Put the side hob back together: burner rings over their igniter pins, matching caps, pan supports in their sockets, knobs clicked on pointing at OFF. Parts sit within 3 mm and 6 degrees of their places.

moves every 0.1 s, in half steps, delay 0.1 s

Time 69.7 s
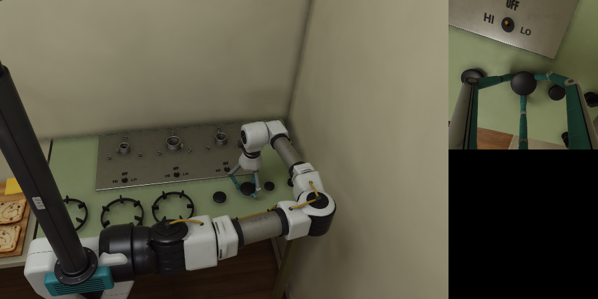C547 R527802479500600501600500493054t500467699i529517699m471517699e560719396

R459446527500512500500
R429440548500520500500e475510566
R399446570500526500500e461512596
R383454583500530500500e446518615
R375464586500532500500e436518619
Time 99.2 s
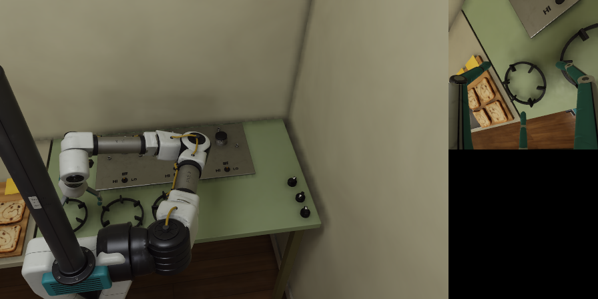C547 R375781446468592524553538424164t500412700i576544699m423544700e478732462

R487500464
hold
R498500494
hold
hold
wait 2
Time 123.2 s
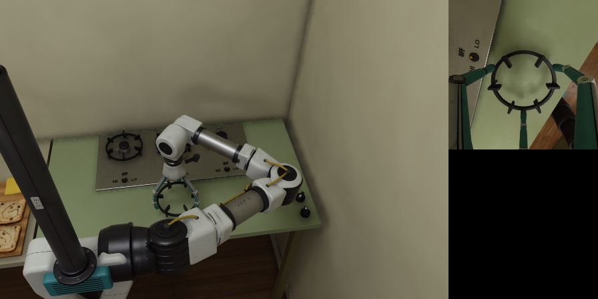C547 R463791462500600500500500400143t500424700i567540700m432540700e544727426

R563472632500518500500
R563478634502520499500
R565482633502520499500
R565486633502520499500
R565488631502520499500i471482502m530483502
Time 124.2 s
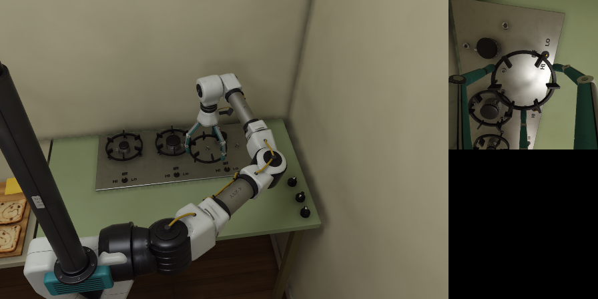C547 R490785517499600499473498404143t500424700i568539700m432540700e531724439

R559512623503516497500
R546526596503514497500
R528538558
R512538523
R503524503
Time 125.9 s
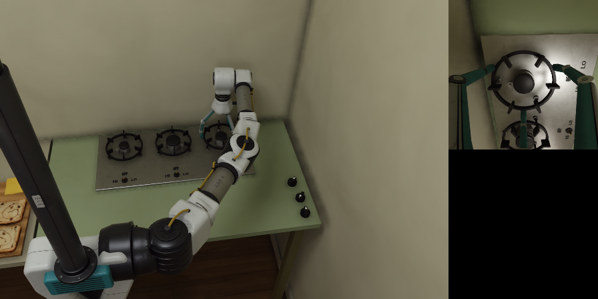C547 R502795541499600499462499408143t500424700i567540700m432540700e513724452

R498506494
R498504494
hold
hold
R498500496t500516502i477488502m523487503
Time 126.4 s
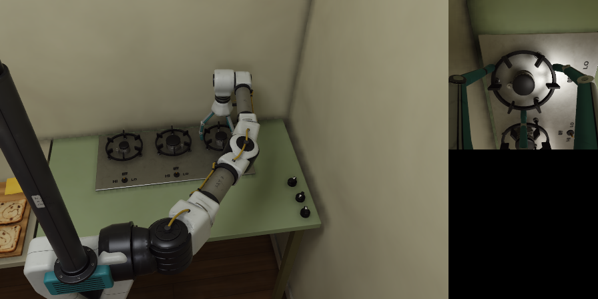C547 R501797541499600499462499408143t500424700i568539700m432540700e513725452

Rt500505501i492496501m508496501
Rt500499500i501500500m499500500
Rt500499500i501500500m499501500
Rt500498500i501501500m499501500
Rt500498500i501501500m498501500
Rt500497500i502501500m498501500
hold
R498492496t500497500i502501500m499500500
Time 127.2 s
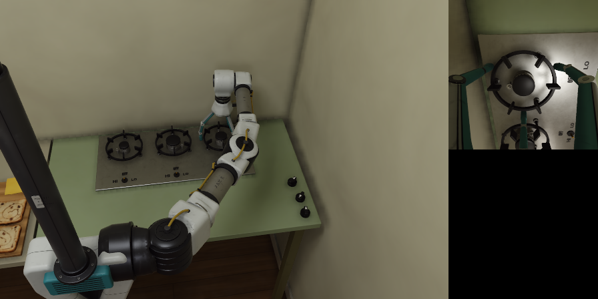C547 R502797541499600499462499408152t500419699i571542700m429543700e513725452

R498478496t500497500i502501500m498500500
R500460496502498499500
R509442485504492498500
R521432472505486496500t500503500i498498500m502498500
R543438452508478493500t500509500i493495500m507495500
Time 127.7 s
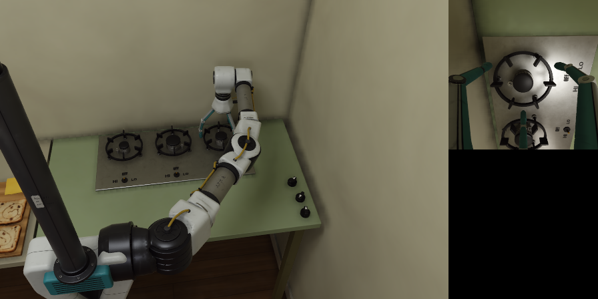C547 R502791541500600500464500407157t500415699i573543700m427543700e514723451

R560450436509470490500t500512500i490494500m510494500
R573466425510466487500t500512500i490494500m510494500
R579476418510464487500t500512500i490494500m510494500
R579484418510464487500t500512500i489494500m510494500
R581488417509462485500t500512500i489494500m510494500
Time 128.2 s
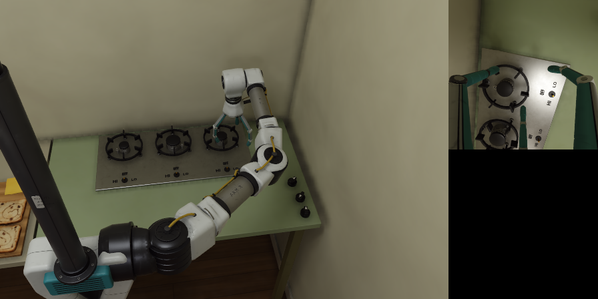C547 R516783528507599508485509402121t500434699i558533699m441533700e533721438

R579490418508462484500t500512500i489494500m511494500
R579494418508462482500t500512500i489494500m511494500
R579496418508462482500t500512500i489494500m511494500
R579498418508462482500t500512500i490494500m510494500
R581500417508462482500t500512500i490494500m510494500
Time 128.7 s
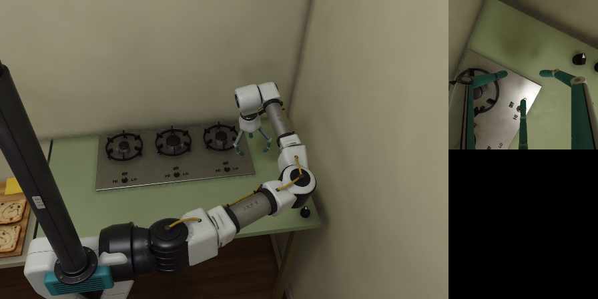C547 R534782513515597518513516402081t500455699i541523699m459524700e550719417

R581502417507462480500t500511500i490494500m510494500
R581506419504464479500t500505500i496498500m509495500
R579510418504464479500t500504500i496498500m505498500
R580512420504466479500t500503499i496498499m503498499
R578516421502466480500t500512498i485492497m512493497
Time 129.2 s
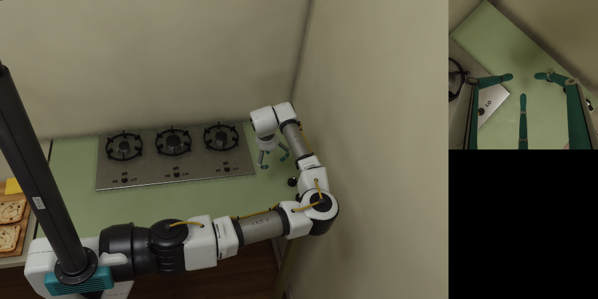C547 R551783497523593527541516410055t500467699i530518700m471517700e560715394

R573522425502470480500t500501500i499500500m501499500
R563528433501472480500t500497501i502501501e511480411
R548532448502478484500i506503502
R533532465501482487500
R518524480t500499500
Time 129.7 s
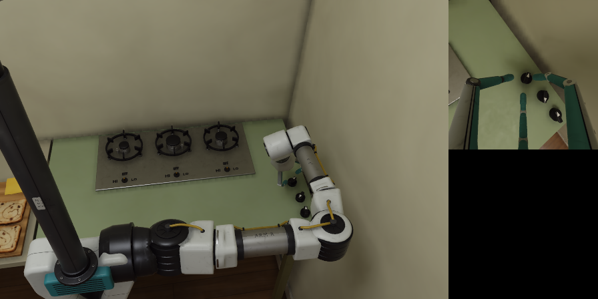C547 R565789485530589535560511420050t500469699i527516700m473515699e564710374

R506514489500494496500
R500502496
hold
hold
hold
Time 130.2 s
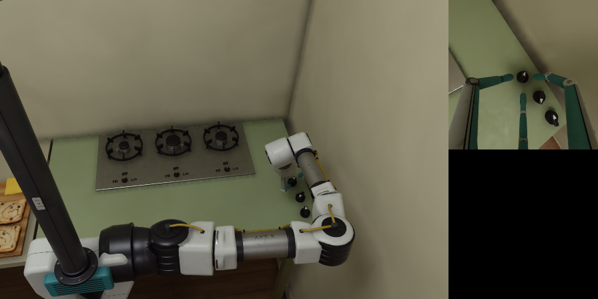C547 R567791483531588536563510423051t500468699i528516700m473515699e564710371

hold
hold
R497496499
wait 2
R506500508488500507500
R511506517476502516500
R520514527463502526500
R521522530456502531500
R518530529456500531500
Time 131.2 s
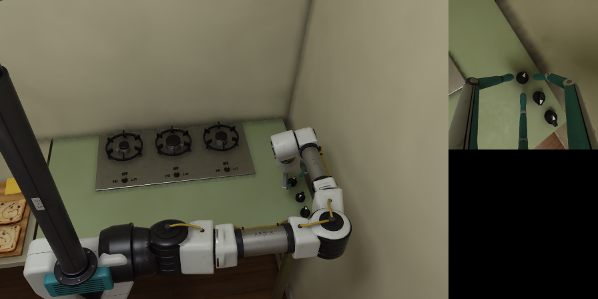C547 R569793485524593526562506421051t500468699i528516700m473515699e564712378

R514538524459500527500
R506538515473500518500
R502534504t500503500i498499500m502499500
R498522496t500505499i493496498m507496499
R498510496500500500500t500502500i498499500m501499500
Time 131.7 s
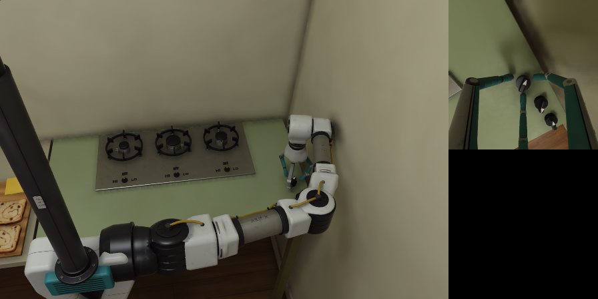C547 R571801488508600501561496421050t500469699i527516700m473515699e559718397

hold
R497498499t500501501i499499501m501500501
Rt500504500i496497500m504498500
Rt500505500i495497500
Rt500505500i496498500m504498500
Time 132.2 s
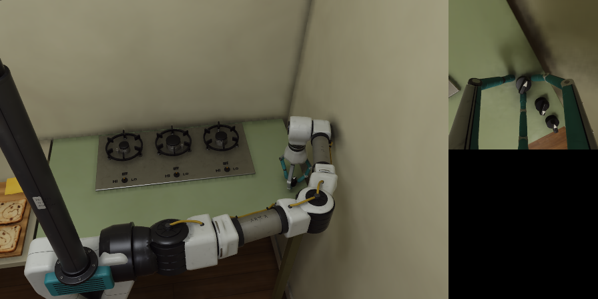C547 R571803488507600501561496421040t500473700i522513700m477513699e559718398

Rt500501500m501499500
Rt500516495i479488492m521488493
Rt500522492i472484488m528484489
Rt500519494i475486490m526486490
Rt500516495i477488491m524486490
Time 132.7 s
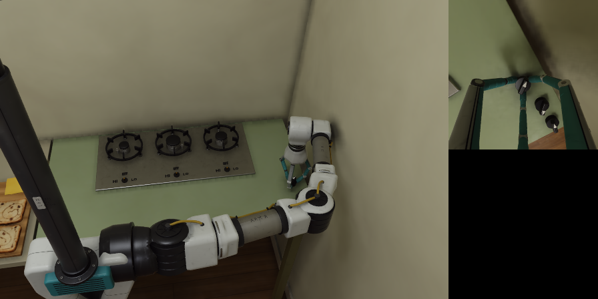C547 R571803488507600501561496421029t500479698i517509699m481511699e559718398

hold
hold
R487476499500494500500
R471456503500486500500
R434442512500470500500
R401444521500458500500
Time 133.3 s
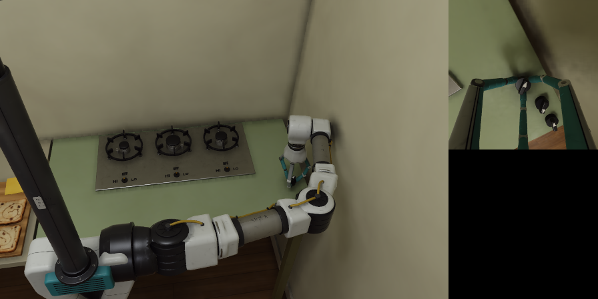C547 R569800488507600501563496423028t500480698i517509699m481511699e559718397

R371454529498446501500
R358464532499442503500
R353472532499438503500
R352478530501438502500i476489491
R351482531500438500500e474506558
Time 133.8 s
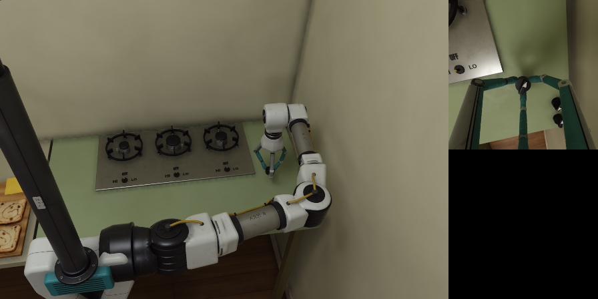C547 R545792494506600503586497450028t500480698i517509699m481511699e557718403

R352486530500438500500
R357490531500442500500
R369492528501448502500
R396500521501460502500
R427506512501470502500
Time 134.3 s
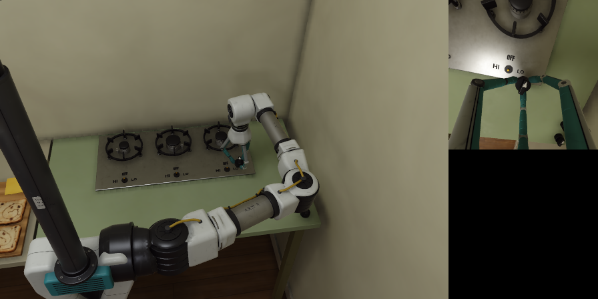C547 R516789501504600506599496490028t500480698i517510699m481511699e551720416

R461506505
R483504501502492499500
hold
R497498497
hold
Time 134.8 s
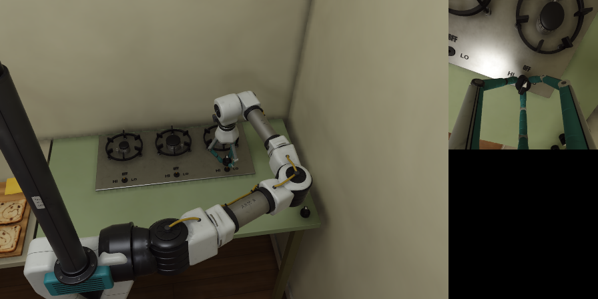C547 R507791503503600507600497503028t500480698i517510699m481511699e548721420

hold
R499498498499498498500
R501502497497496497500
R501508497494496496500
R501510497
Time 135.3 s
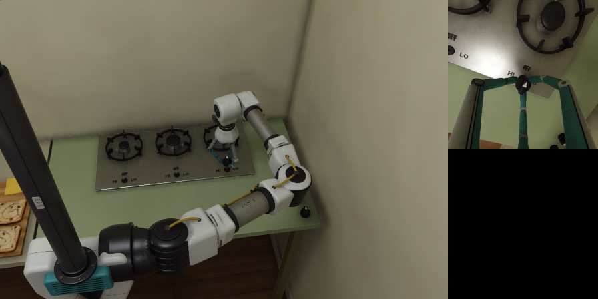C547 R507791503504600506600496504028t500480698i517510699m481511699e548721420

R500512496
R500510496499498498500t500515496i476490491m525486490
R498510496
R499510498
R497510499
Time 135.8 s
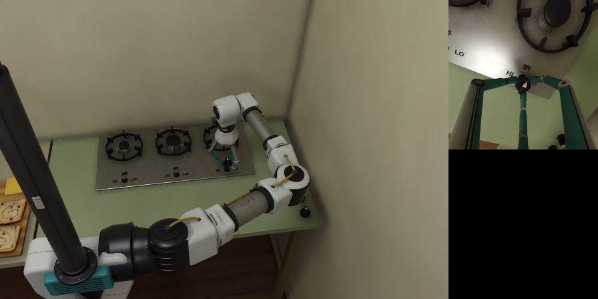C547 R508794502505600504600494506028t500480698i517510699m481511699e547722421

R497510499t500514496i477490492m524487491
R497510497
R497512497
R498512496t500513496i478491492m523488491
R498512496
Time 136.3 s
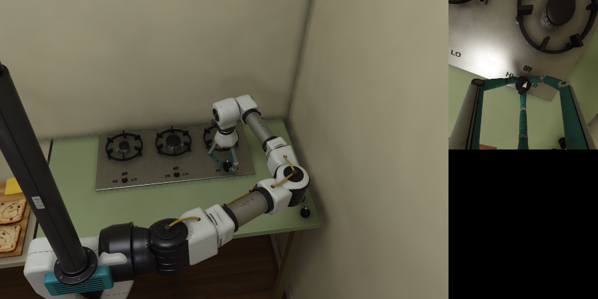C547 R507797502505600504600494506029t500480698i517510699m481511699e547723421

R499510498
R499512498m524487490
R499510498t500514496i477490492m525487490
hold
R498502496
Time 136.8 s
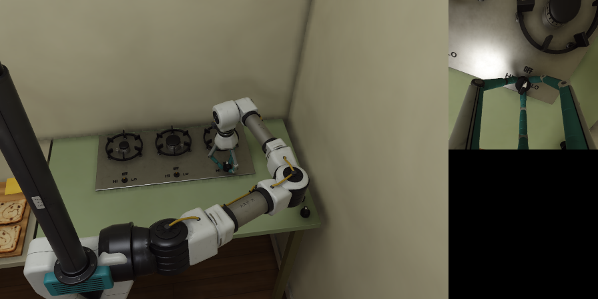C547 R508800502505600504600494506029t500480698i517510699m481511699e547723421

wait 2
R499500498t500521493i468485486m533482484
R499504498t500526490i462482482m539478480
R499510498t500527490m540478479
R499514498i461481481m541477479
R499518498t500528490i459480480m542476478
R499522498i458480479m542476477
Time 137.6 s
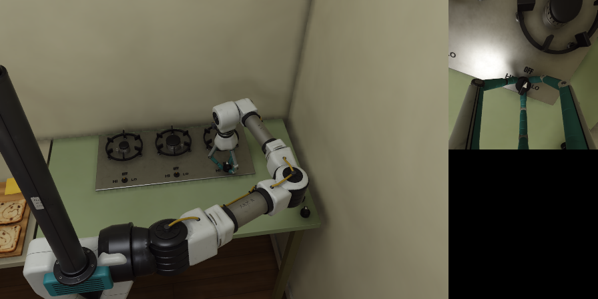C547 R507800502505600505600495506027t500481698i516510698m482511698e547724421

R501526497
R501530497t500530488i460477479m541476479
R501534497t500532487i458475477m543474478
R501538497t500534485i456474475m546473475
R501542497t500535485i454473474m547472474
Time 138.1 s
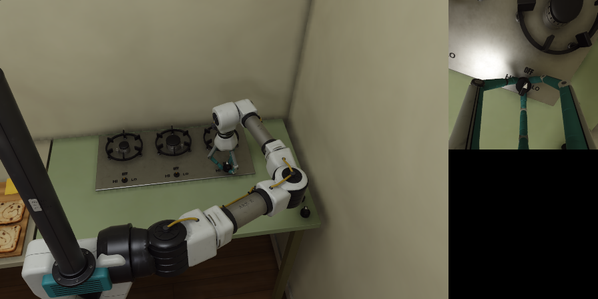C547 R507801503505600505600495506027t500482697i516510698m482512698e547724422

R502500499500500500500t500535485i453473473m548471473
Rt500536485i452472472m549470473
hold
R501502497500500500500
hold
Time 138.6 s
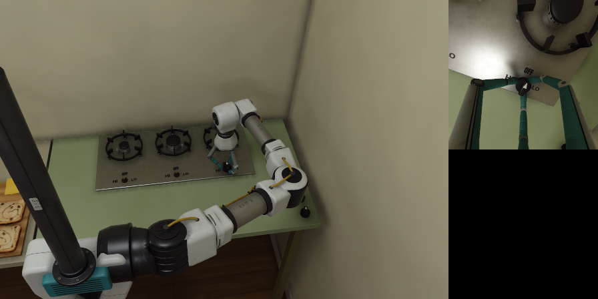C547 R507801503505600505600495506027t500482696i516509698m481512698e547724421

hold
R502500495t500538483m551471471
R502496495
Ri451472471m551470471
hold
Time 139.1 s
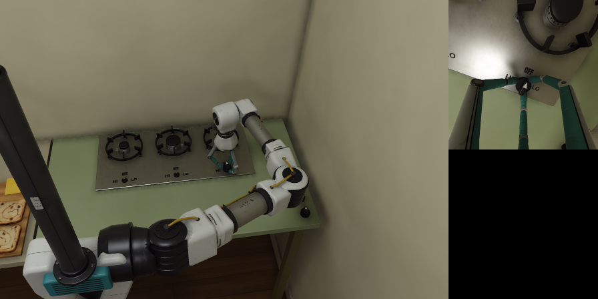C547 R507801503505600505600495505027t500482696i516509698m482512698e547724421

Ri450472470
hold
hold
R498496496
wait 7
Rt500528489i463479482m538478482
Rt500508498i489494497m512493497
Rt500499500i501500500m499500500
Rt500499500i501500500m499500500
Rt500499500i501500500m499501500
Ri500501500m499501500
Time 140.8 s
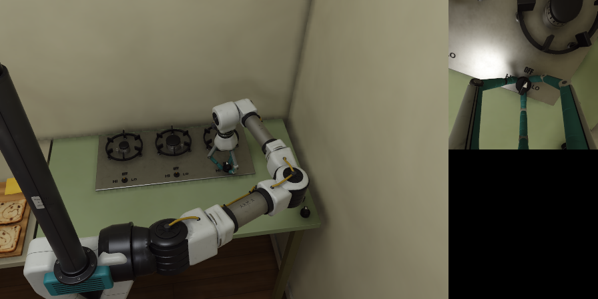C547 R507800502505600505600495505033t500479697i519510699m479513698e547724421

R497492499t500498500i501501500m498501500
R499470498t500492501i508505500m494503501
R508446493t500489502i508505500
R535430475504498494500t500493502
R566430456509496490500m498500500
R595444437512494487500m499500500
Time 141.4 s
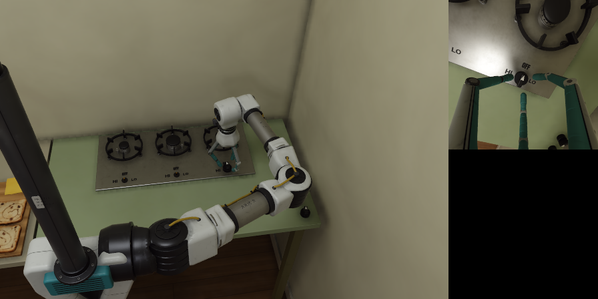C547 R510793501507600506600493506050t500468699i527515699m474516699e548722420

R612460426513492484500
R619476421512492482500
R621484420514492481500
R623490420514492481500
R622492418514492481500m499500500
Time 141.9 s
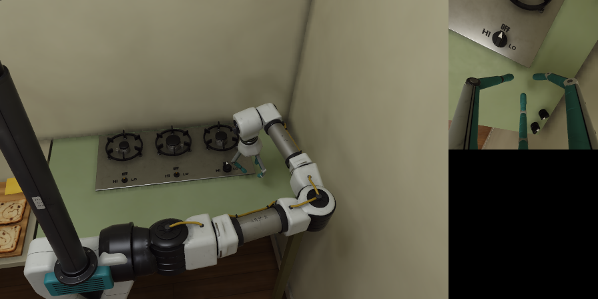C547 R534786487517597516598481510051t500468699i528516699m473516699e559716398

R623496420514492481500
R621502420512492482500e513472369
R619508421512494482500
R610512427510494483500
R593518438509496485500
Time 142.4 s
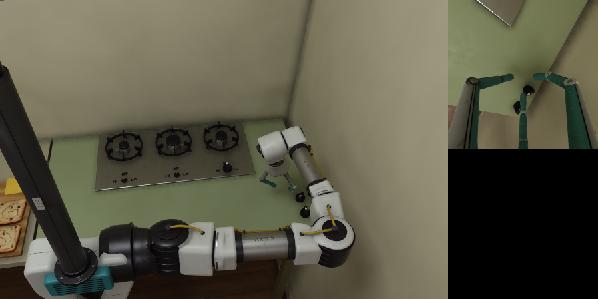C547 R561787472528592526594468513051t500468699i528516699m472516699e564710370

R569522452508496488500
R540516471
hold
R502500495
hold
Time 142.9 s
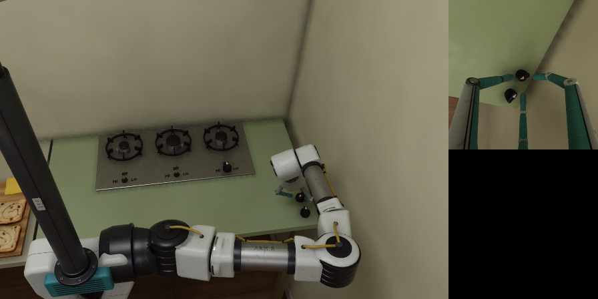C547 R573790465533589531591461513051t500468699i528516699m472516699e563706356

hold
R500498500498500501500
R507504506490500506500
R513510516480502515500
R521520526469502524500
R523528530463502530500
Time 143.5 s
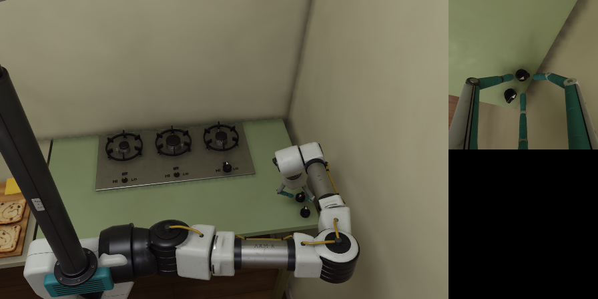C547 R574792466529592525593466515051t500468699i528516699m472516699e564707359

R522538528463502530500
R515544522468502526500
R509542511479500517500
R502534504489500509500t500503500i498499500m502499500
R499520498t500505500i496498500m504498500
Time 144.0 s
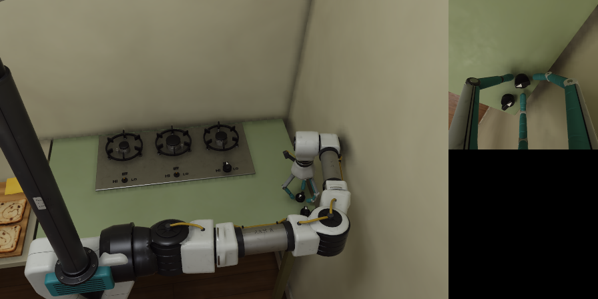C547 R577801470512599502597488519051t500469699i528516699m472516699e564712378

Rt500504500
Rt500503499i497498499m504498499
Rt500512497i486492496m514492496
Rt500525492i470483489m530483489
Rt500537485i455474477m545475477
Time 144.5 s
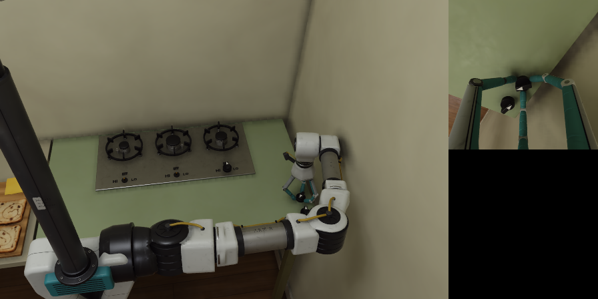C547 R577803470511599501597489520031t500478698i519511697m481511698e563713380

Rt500533487i461478481m541476480
Rt500529489i464480483m538477481
R497498497t500526490i465483484m534477483
R495496498t500524492i467484486m532478485
R488496498i468485486m530478485
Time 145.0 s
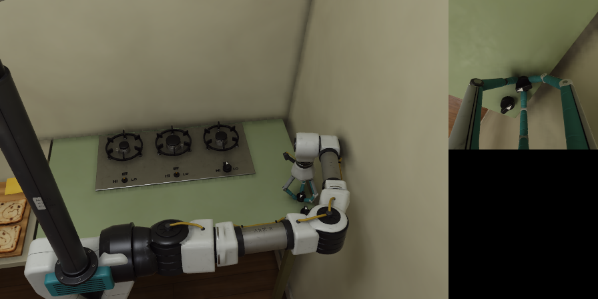C547 R577803470511599502597489520028t500480697i518509697m482512697e563713380

R481496501t500523492i469485487m531478485
R467496505i469486487
R457498507i470486488m531479486
R455498507
R463498504t500517495i477489491m524484490
